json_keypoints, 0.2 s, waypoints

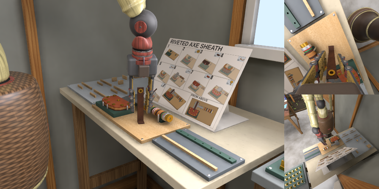R 466 -212 61, 8 15 -99, -88 48 0, 38. Base. Camera -28 -859 371, 58 75 -32, 79 -61 0
{"arm": {"points": [456.0, -230.0, 179.5, 491.1, -225.9, 61.2, 440.0, -198.0, 61.3]}, "base": [0.0, 0.0, 0.000]}

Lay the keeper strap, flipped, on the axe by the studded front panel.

{"arm": {"points": [467.4, -209.7, 178.7, 492.1, -223.7, 58.5, 440.8, -196.2, 58.8]}, "base": [0.7, -0.7, 0.000]}
